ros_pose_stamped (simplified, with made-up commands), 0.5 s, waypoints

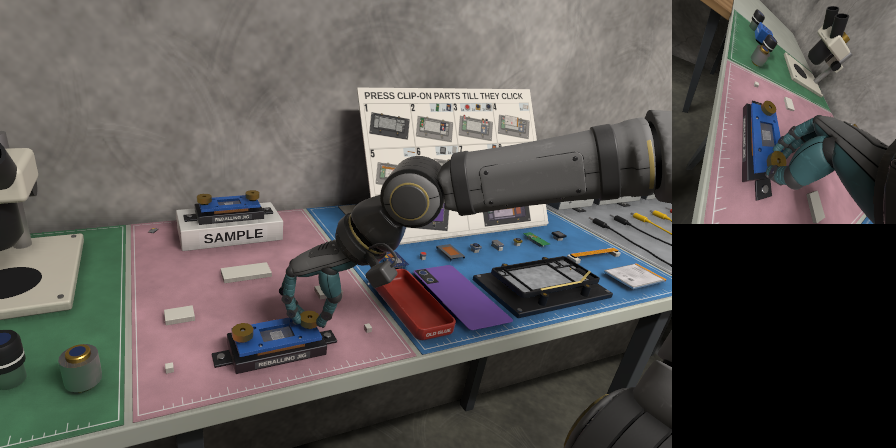R 426 -2 45, 0 0 -100, 93 36 0, 18, tips 13 24 104, 20 54 106, 5 56 106. Base. Camera 107 358 407, 57 -70 -43, -75 -65 7
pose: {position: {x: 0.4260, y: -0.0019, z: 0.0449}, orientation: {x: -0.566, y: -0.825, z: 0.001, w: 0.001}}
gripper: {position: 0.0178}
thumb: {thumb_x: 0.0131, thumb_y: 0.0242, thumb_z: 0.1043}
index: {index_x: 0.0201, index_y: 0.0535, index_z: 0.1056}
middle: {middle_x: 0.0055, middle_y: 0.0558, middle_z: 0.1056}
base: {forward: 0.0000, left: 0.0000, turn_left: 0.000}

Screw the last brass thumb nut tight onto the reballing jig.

pose: {position: {x: 0.4282, y: -0.0014, z: 0.0407}, orientation: {x: -0.933, y: -0.360, z: -0.001, w: 0.002}}
gripper: {position: 0.0029}
thumb: {thumb_x: 0.0136, thumb_y: 0.0342, thumb_z: 0.1014}
index: {index_x: 0.0189, index_y: 0.0471, index_z: 0.1037}
middle: {middle_x: 0.0055, middle_y: 0.0488, middle_z: 0.1026}
base: {forward: 0.0000, left: -0.0001, turn_left: 0.000}
